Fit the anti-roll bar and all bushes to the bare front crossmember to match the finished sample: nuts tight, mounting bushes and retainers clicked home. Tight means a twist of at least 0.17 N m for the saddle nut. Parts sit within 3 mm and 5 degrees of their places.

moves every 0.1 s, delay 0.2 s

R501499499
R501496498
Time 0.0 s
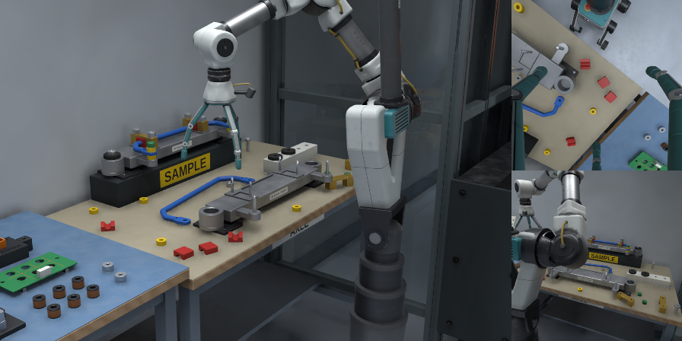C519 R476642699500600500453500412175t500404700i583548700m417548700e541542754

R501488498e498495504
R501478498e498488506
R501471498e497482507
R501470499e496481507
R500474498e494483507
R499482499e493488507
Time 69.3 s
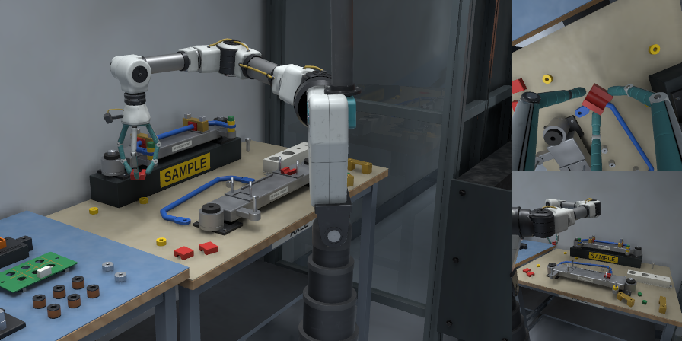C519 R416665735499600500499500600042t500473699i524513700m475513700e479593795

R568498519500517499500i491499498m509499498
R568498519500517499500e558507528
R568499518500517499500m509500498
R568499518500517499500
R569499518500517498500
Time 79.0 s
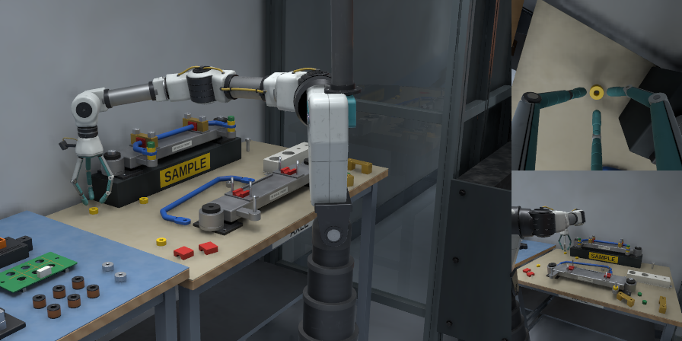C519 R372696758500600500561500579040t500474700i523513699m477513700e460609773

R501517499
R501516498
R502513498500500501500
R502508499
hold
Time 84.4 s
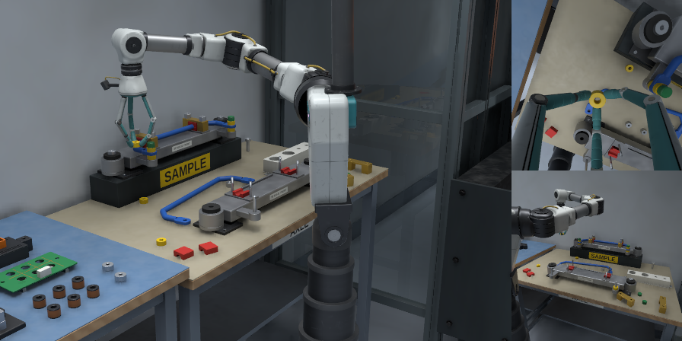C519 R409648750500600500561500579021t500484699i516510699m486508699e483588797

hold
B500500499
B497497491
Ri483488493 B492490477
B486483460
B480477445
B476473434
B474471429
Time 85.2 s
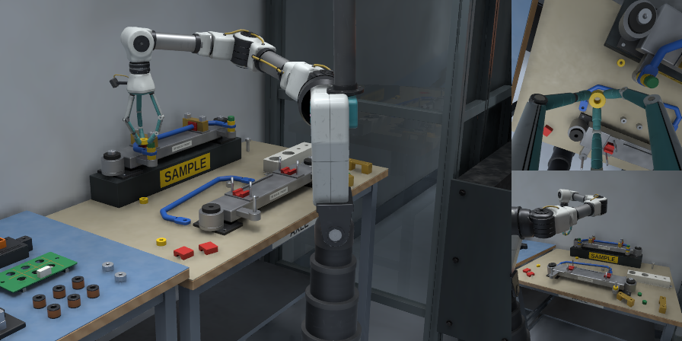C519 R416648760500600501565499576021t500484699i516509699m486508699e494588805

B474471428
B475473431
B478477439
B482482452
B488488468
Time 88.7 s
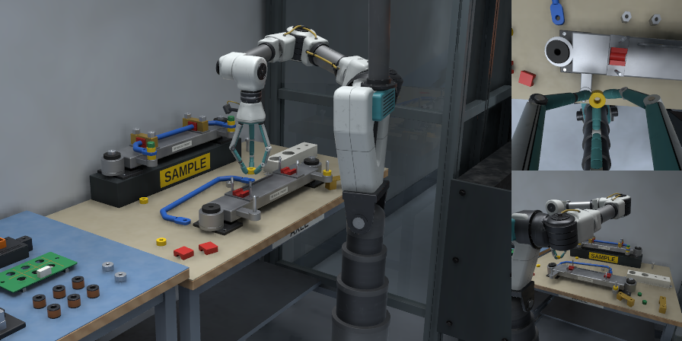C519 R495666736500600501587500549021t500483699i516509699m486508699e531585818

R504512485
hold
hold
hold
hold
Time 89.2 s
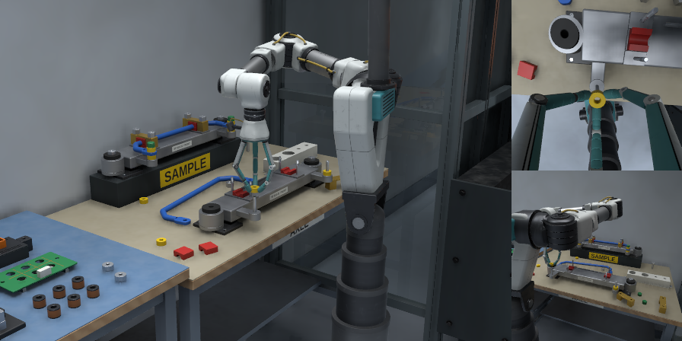C519 R498674727500600500587500549021t500483699i516509699m486508699e522589811

Rt501513496m516492494
hold
R500500499
hold
hold
R500504499501500501500
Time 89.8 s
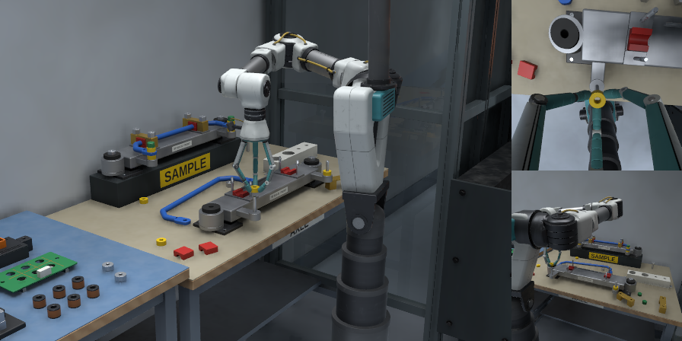C519 R498674728500600500587500549021t500484699i516509699m486508699e522589812

R500508499
R500511498501500501500
R500511498
R501515498
R501520499
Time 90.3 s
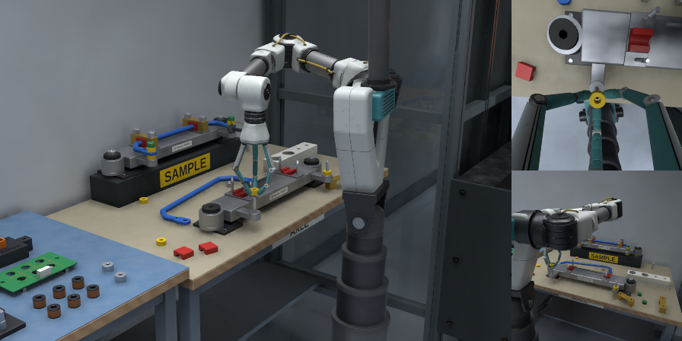C519 R497677728499600501587500549021t500484699i516509699m486508699e521590811

R501527499
R500528499
R500524499e499511501
R500516499t501509497i486491495m512493496
R500509499t500503499i495497498m504498499
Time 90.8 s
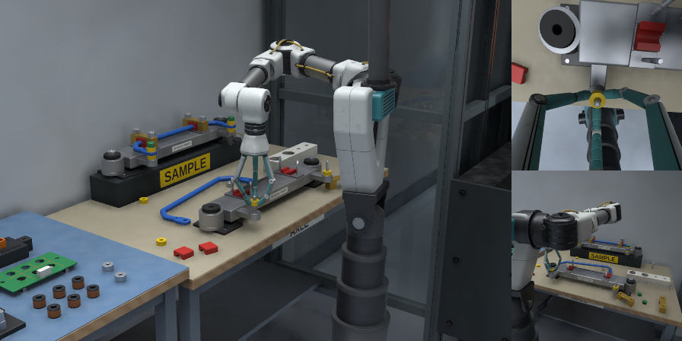C519 R497686728499600501587500549021t500484699i516509699m486508699e520596811

Rt500499500i501500500m500501500
Rt500499500i501501500m499501500
Rt500498500i502501500m499501500
Rt500498500i502501500m498501500
Rt500494500i505502500m495503500
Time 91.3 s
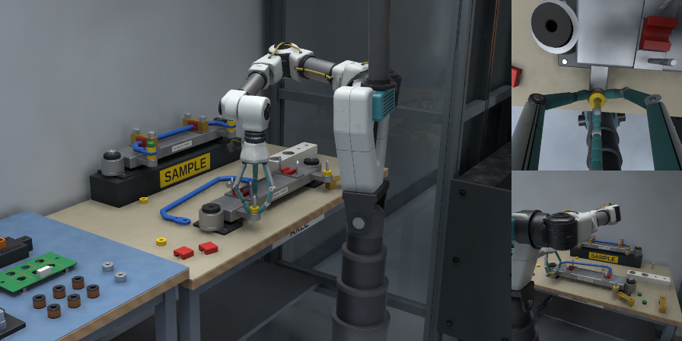C519 R497690728499600501587501549025t500482699i517511699m484509699e519597810

Ri504501500m495503500
Ri502501500
hold
hold
hold
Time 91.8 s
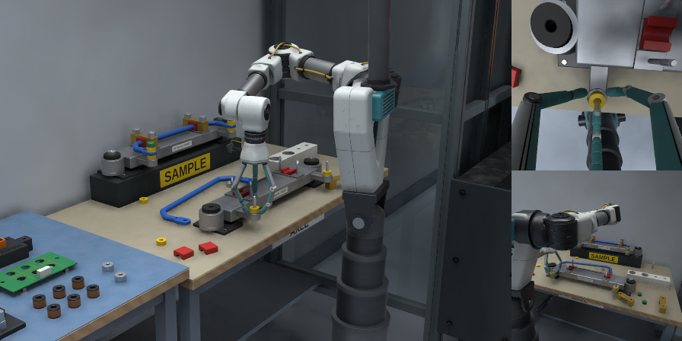C519 R497690728499600501587501549037t500475699i522513699m478513699e519597810

R501494499
R501487499
R501475499
R501465498
R500458498
R500457498500500499500
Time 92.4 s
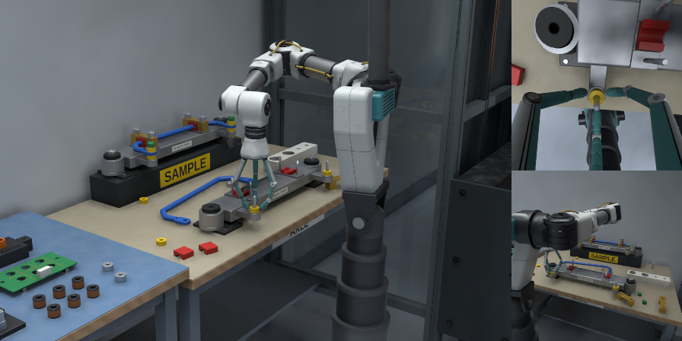C519 R497686728499600501587501549037t500475699i521513699m478513699e520595811

R500464498
R501474499
R501486499
hold
hold
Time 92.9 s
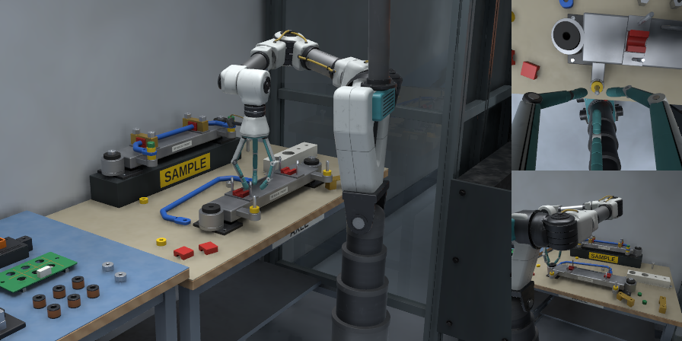C519 R497671728499600500587500549037t500475699i521513699m478513699e522588811

hold
Rt500499500i501500500
Rt500489503i509505503m491505503
Rt500466505i529517505m471516505
Rt500445503i548528503m452528503
Rt500444497i550529497m450529497
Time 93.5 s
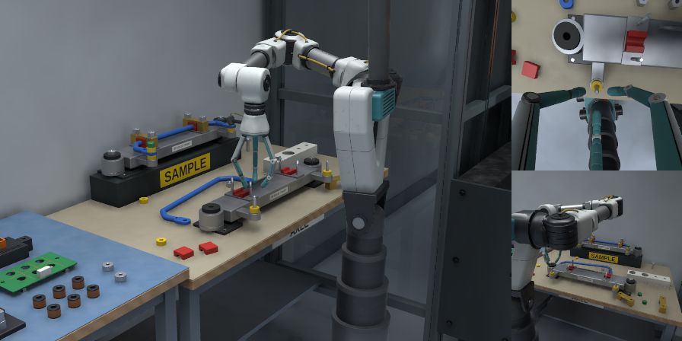C519 R498670728500600501587500549049t500469701i527515701m473515701e522587811

Rt500463495i534519495m466520495
Ri516509496
Rm495503498
hold
R500499499t500502500i498499500m502499500
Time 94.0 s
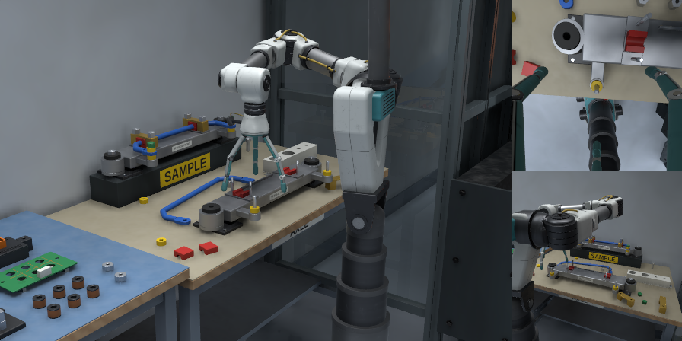C519 R497670728500600501587500549175t500404700i583548700m417548700e522587811

R497499503500502500500t500508500i493496500m507496500
R494499507500505500500t500511500i490494500m510494500
R490499512500508500500t500511499i491495499m509495499
R488499515500510500500t500511499i491495499m509495499
R487499516500511500500t500511500i491495500m510494500e513501511
R487499517500511500500t500513500i490494500m511494500e513500510
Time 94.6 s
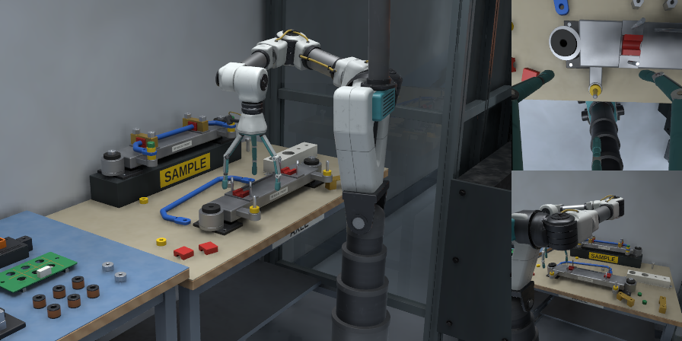C519 R495670731500600500590500544153t500417699i572541700m428542699e524587813

R487499517500511500500t500513500i490494500m511493500e513499510
R487499517500510500500t500512500i490494500m511494500
R487499517500511500500t500512500i490494500m511494500
R487500517500511500500t500513500i490494500m511494500
R487499517501511501500t500512500i490494500m511494500
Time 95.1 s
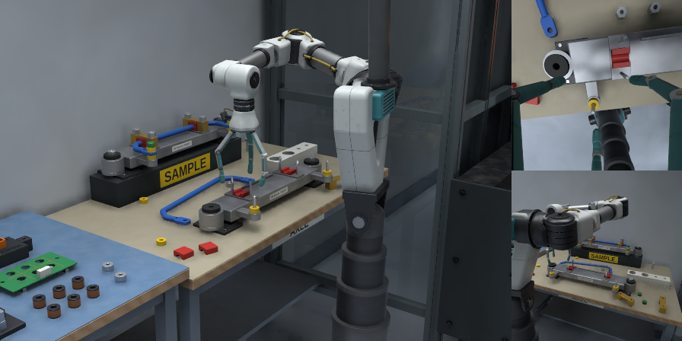C519 R489670738500600500596500529115t500437699i557533700m445532699e528587816

R487499516501510501500t500512500i490494500m511494500
R487499516501510501500t500512494i490494500m511494498
R487499516500511500500t500512485i490494495m510494489
R487499517500511500500t500512475i489494485m510494479
R487499517500511500500t500510475i490494476m510494472
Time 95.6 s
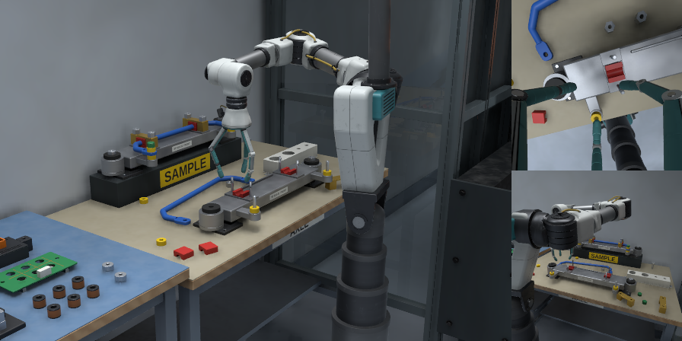C519 R483670745500600500599500514076t500458696i541523699m462522698e531588819

R487499517500510500500t500504487i491495474m503498487
R487499517500510500500t500503493i497499487m502498489
R487499517500511500500t500500499i500500499m499500499
R487499517501511500500t500504497i499499504m504498496
R487499516501511500500t500500499i499499496m501500498
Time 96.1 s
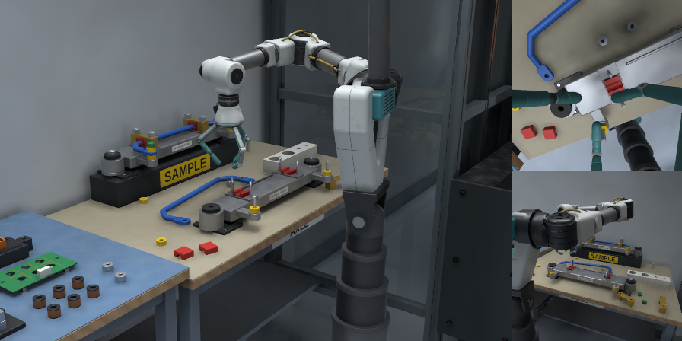C519 R478670753500600500600500499048t500470669i526515671m474515671e534589821

R487499516501511500500t500502499i497498497m503499498
R487499517500511500500t500499501i500500495m499500499
R487499517500511501500
R487499517500510501500t500499500
R487499516500510501500
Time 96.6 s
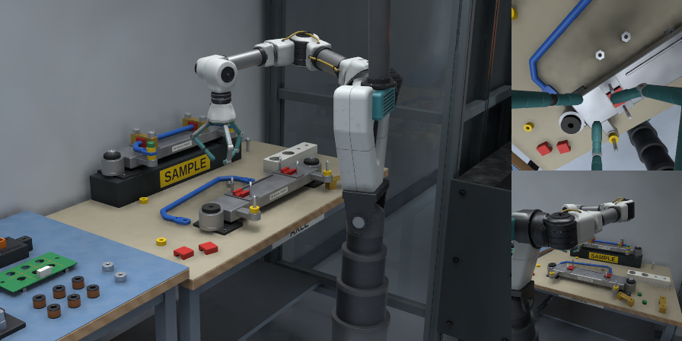C519 R472670760500600500598500483044t500471668i525514669m475514668e535590822

R487499516500510500500e503499502
R487500517500510500500
R487502517501510500500
R487504517501509500500
R487507516501508500500
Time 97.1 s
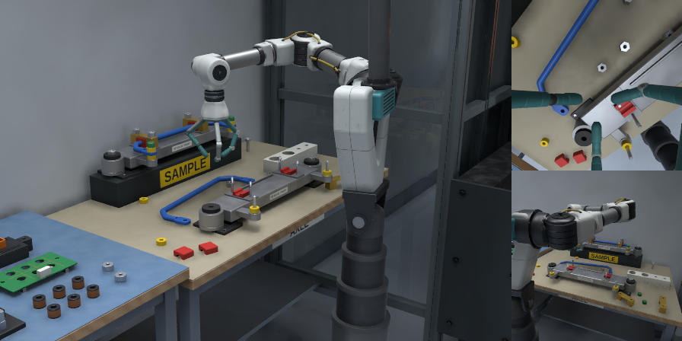C519 R466671768500600499595500468046t500471667i525514668m475514668e536590822

R487509516500507500500
R488511516500506500500
R488513515
R489515514500503501500
R489516513
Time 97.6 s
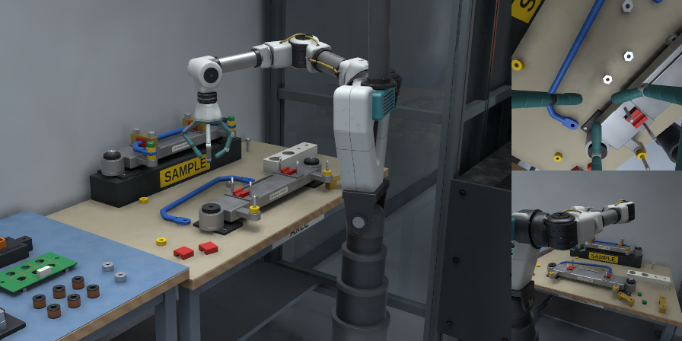C519 R460674775501600499591499458046t500471667i525514668m475514668e535592822

R490517513
R491518512501501500500
R491519511
R491519511
R491519512
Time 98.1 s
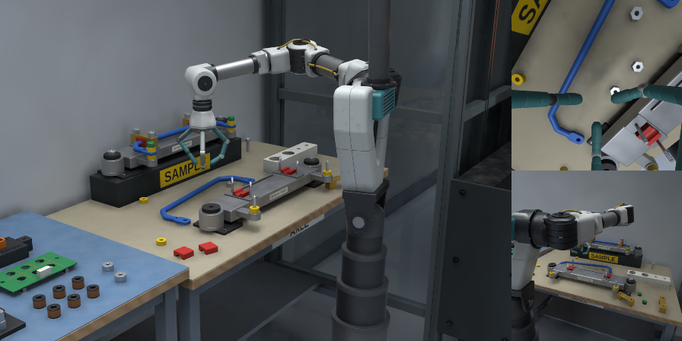C519 R455682781500600500590499456046t500471667i525514668m475514668e534596822

R491519512
R491519511
R491519511
R491519511
R491518512
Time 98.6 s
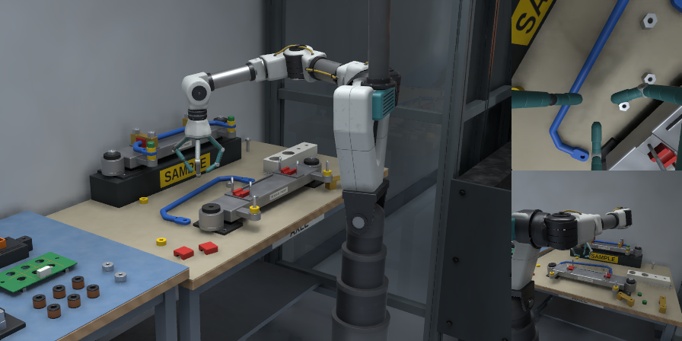C519 R451691786500600500590500456046t500471667i525514668m475514668e532600821

R491519512
R491518512
R492517510
R493515508
R496509505
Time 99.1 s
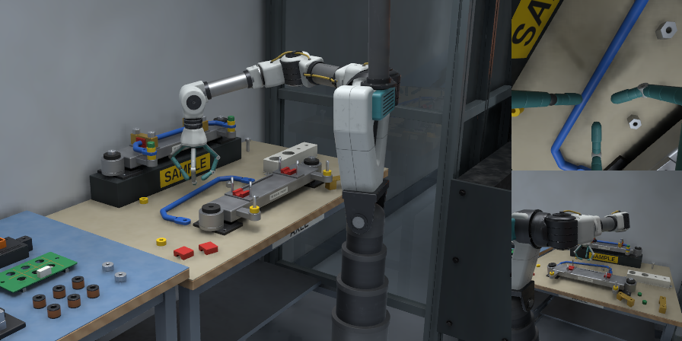C519 R447699792500600500590499456046t500471667i525514668m475514668e530605819

hold
R500500500
hold
hold
R501505499
R501511499
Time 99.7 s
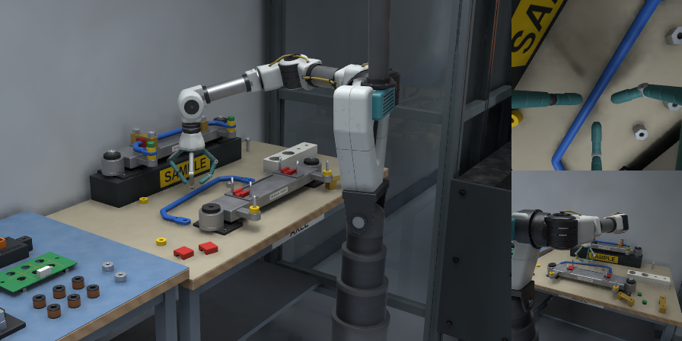C519 R445702794500600500590500456046t500471667i525514668m475514668e528607819

R501518498
R501520498
R501518498e498508498
R501515499
R500512499
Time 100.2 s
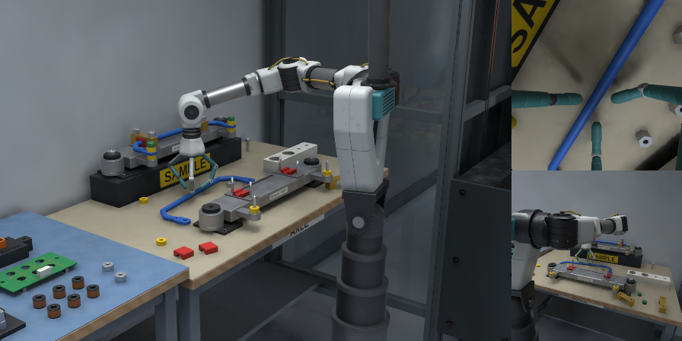C519 R445707794500600500590500456046t500471667i525514668m475514668e528610818

R500510499
R501507498
hold
R501502498500499500500
Rt500502501i497499500m503499500
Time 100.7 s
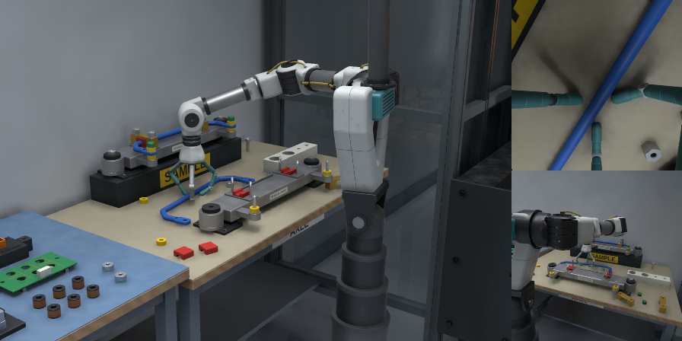C519 R445713794500600500590500456045t500471667i525515668m475514668e527612817

Rt500504501i496498500m505498500
hold
R502502498t500504500i496497500m504497500
Rt500504500i496497500m504497500
Rt500504500i496498500m504497500
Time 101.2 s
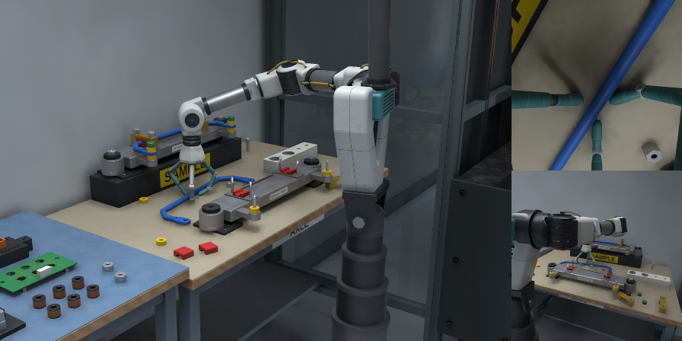C519 R445713794499600500590501456038t500473667i522513667m479513667e527612817

Rt500504501i496498500m504498500
Rt500504501i496498500m504498500
Rt500504501i496497500m504497500
Rt500504501i496497500m504497500
Rt500504501i496497500m504497500
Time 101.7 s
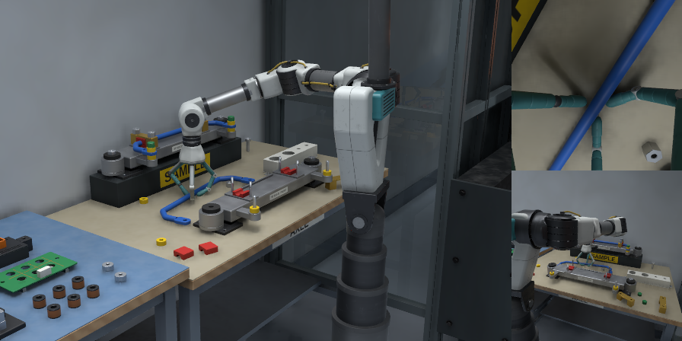C519 R445713794499600500590501456028t500478667i517510668m483510668e527612817

Rt500504501i495497500m505497500
Rt500501500
Rt500499500i495496499m505496499
Ri495496499m505496499
hold
Ri499498499m501499499
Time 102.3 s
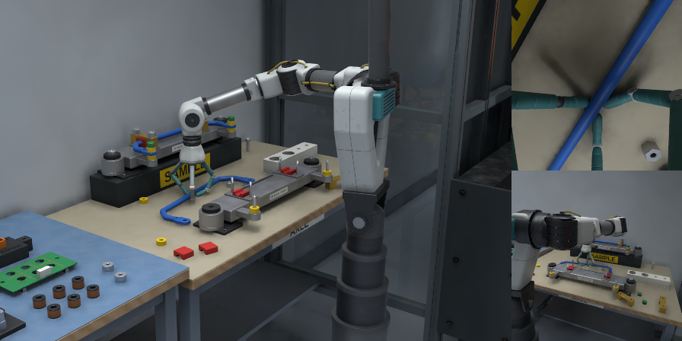C519 R445713794499600500590500456020t500480667i513508668m488508668e527612817

Rt500509495i490494493m510494493
Rt500517490i481488486m519488486
Rt500523485i475484480m525484480
Ri481485484m519485484
Ri482485486
Rt500521488m518485486
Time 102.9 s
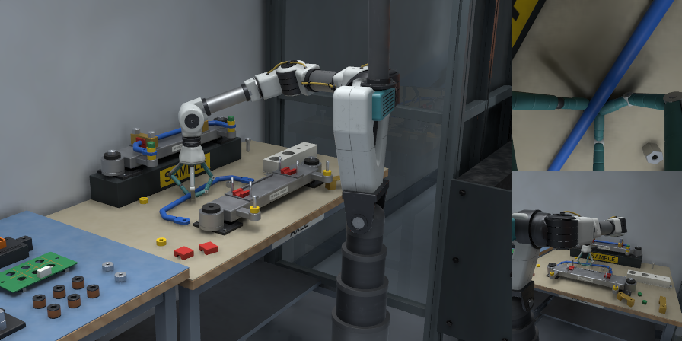C519 R445713794500600500590500457009t500482664i504507664m495506664e527612817

Ri481485485m519485485
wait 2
R502495498
R502491498
R502486499
R501481499
R500479499
R500479498
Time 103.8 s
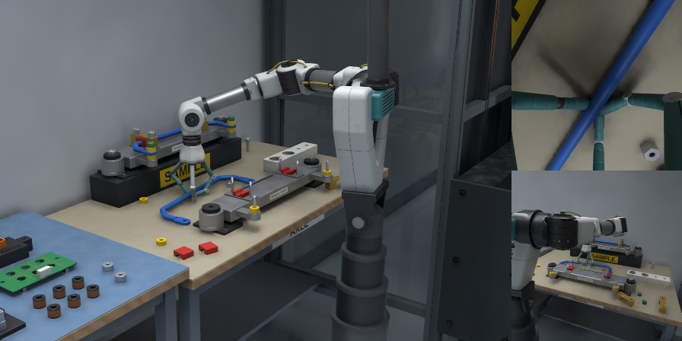C519 R446712794500600500590500457009t500483664i504507665m495506665e527612818

R500477498i481484483m520484482
R501477498
R501477499
R501480499
R500481499
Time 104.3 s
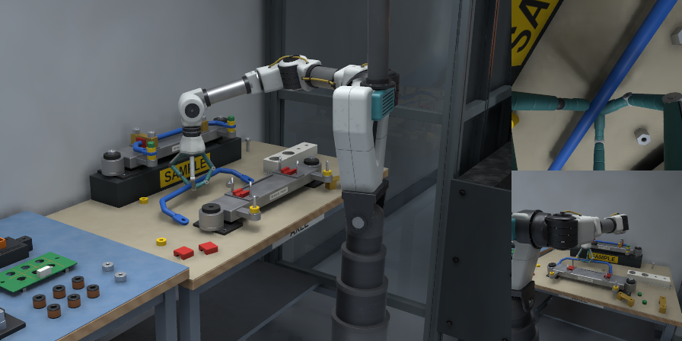C519 R445704794500600500590500456009t500484663i504508666m495507667e528608819

R500483498
R500486498
R501491498
hold
hold
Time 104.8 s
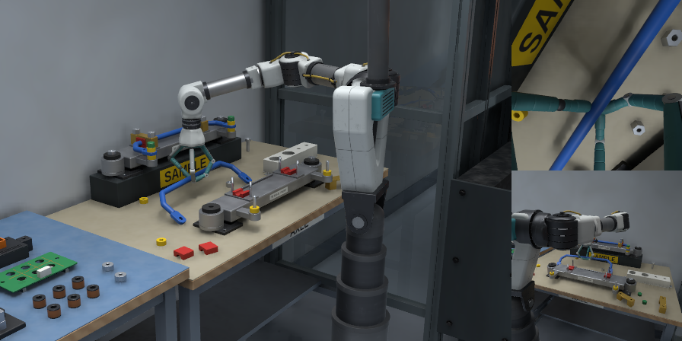C519 R445699794500600500590500456009t500486660i504509667m495508668e529605819

hold
hold
hold
R502496498
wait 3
R504493497
R508489495
R515482492
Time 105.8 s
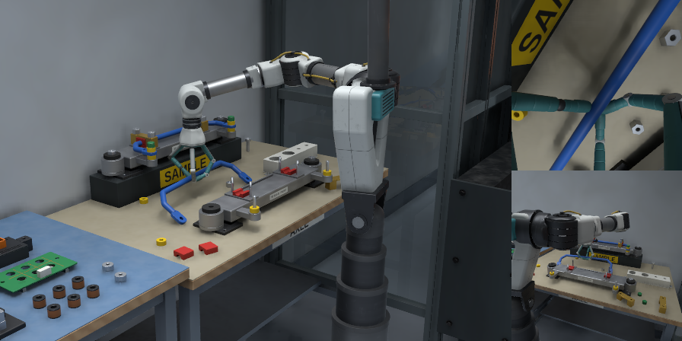C519 R446698794500600500590500456009t500486660i504509668m495508668e529605819

R520477490
R525474487
R528475485t500515495i481482480
R529478484e519487510
R529480484
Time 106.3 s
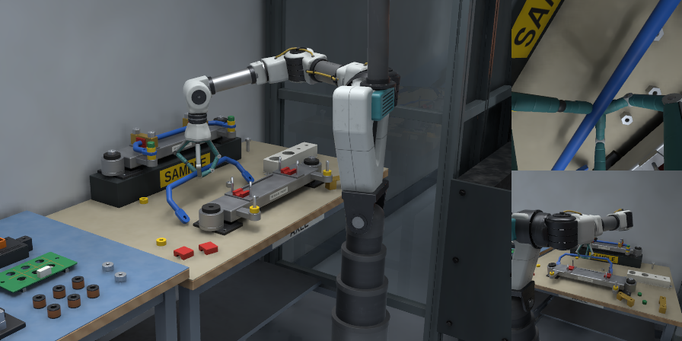C519 R451693791499600500590501456008t500488658i504509668m495509669e534602822

R525481486
R519480488
R513477492
R510471494
R513464495
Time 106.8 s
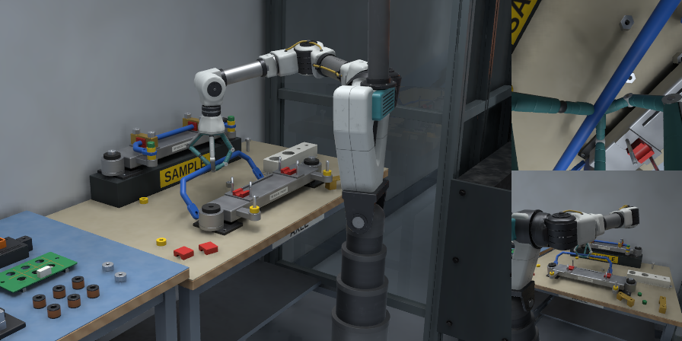C519 R462686786499600500590501456008t500490657i504510669m495509669e541597826

R519459493
R524453492499500499500
R528449490
R529447490e522479505
R530449490
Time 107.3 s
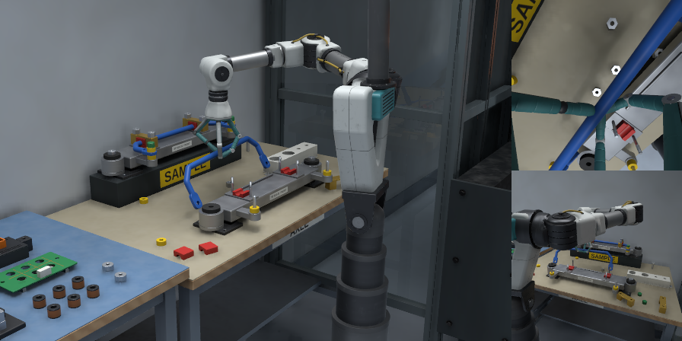C519 R469673784499600500590501456007t500491656i504510669m495509670e546592828

R533454489500501499500
R537462488500502499500
R542473487500503498500
R546482486500505499500
R550489485500506498500
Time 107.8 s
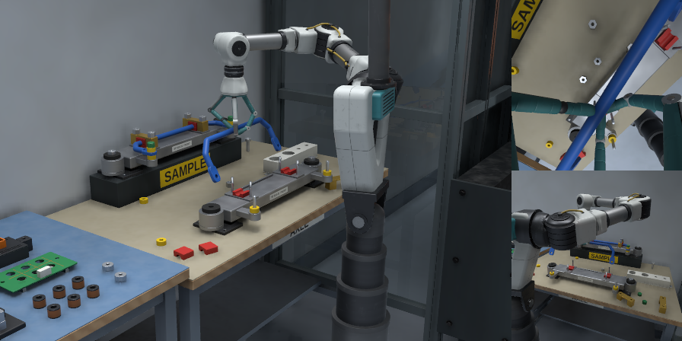C519 R482654780499600500590500456007t500492656i504510670m495509670e556584830

R553494484500506499500
R555497483500506499500e538504508
R554499483500506499500e538504507
R548501484e534505506
R541502487500503498500e527507504
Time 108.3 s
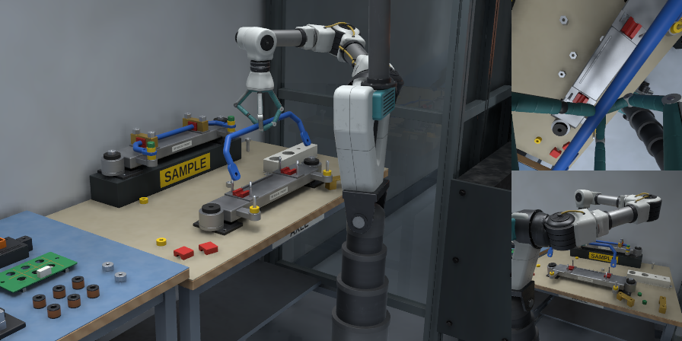C519 R502650775500600500586500449006t500492656i504510670m495509670e569585834

R533504489499502498500e524507503
R529505490
R527506490499501499500t500513496i478485481m523486480
R527507490t500511497i479489484m522490484
R522506492t500510498i480490485m521490485
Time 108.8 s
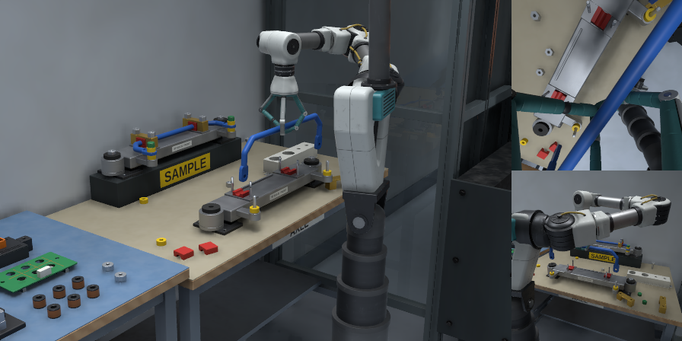C519 R519652771500600500583500445000t500495657i504501665m496500665e579586835

R517504494t500509497i482490486m520491486
R510501496t500507498i485492489m517492489
Rt500503501i489494492m513495492
Rt500501502i491495494m510496494
Rt500500502i493496495m508497495
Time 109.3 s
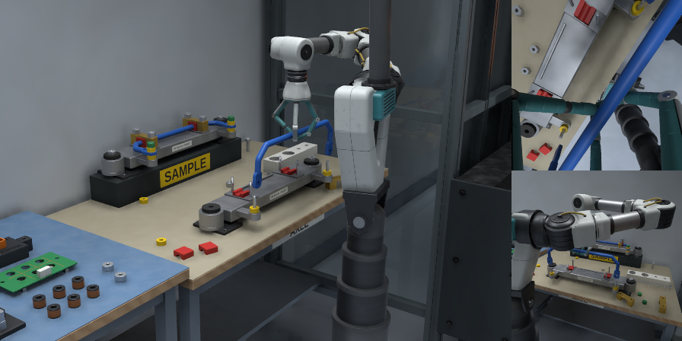C519 R528656769500600499583499444000t500495661i504502667m496501667e585589836

Rt500499503i494497496m506498496
Rt500499503i495498497m505499497
R500496498501500500500t500498503i496498497
R501497497i496499497m504499497
R502498495501501500500
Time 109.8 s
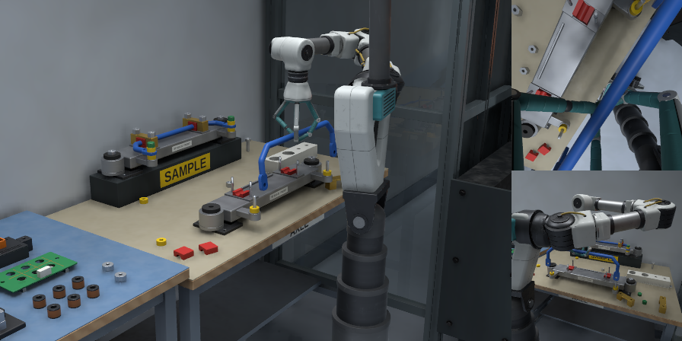C519 R529656768501600499583499444000t500494664i504502669m495501669e585589836

R504501493501502500500t500499502i501502498m499502497
R506506492t500499502i503503498m497503497
R506509492501502500500m497503497
R504513493501501499500i503501497m498501497
R502515496i501499497
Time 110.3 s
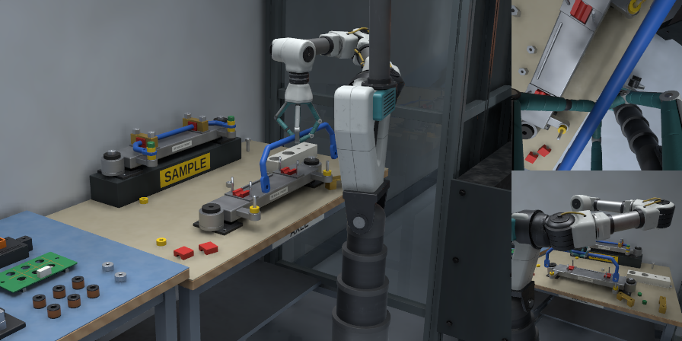C519 R529657767500600500582500443003t500491667i506504669m493504669e583589836

R500516498
R499515499i499498497m501499498
R495509502i499497497m501498498
R491504505i499497496m502498497
R487499509i498496496
